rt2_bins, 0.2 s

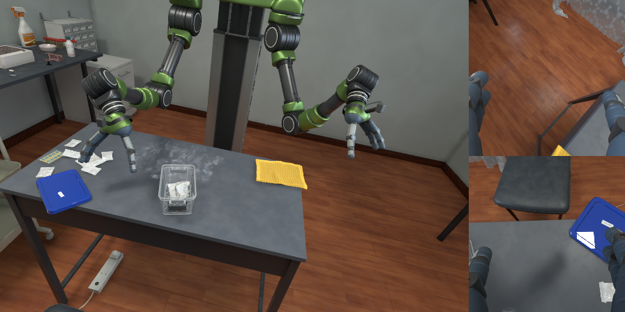R 775 -193 124, 55 2 -83, 8 -100 3, 126, tips 0 -75 146, 12 74 147, -12 74 147. L 559 558 238, 47 44 -77, 68 -73 0, 126, tips 0 75 145, 12 -74 147, -12 -74 147. Camera 1318 229 609, -83 -9 -55, -19 97 14

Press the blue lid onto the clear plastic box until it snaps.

0 135 93 117 126 127 117 0 128 128 128 128 128 128 128 128 128 128 128 128 128 128 128 0 128 128 128 128 128 128 128 128 128
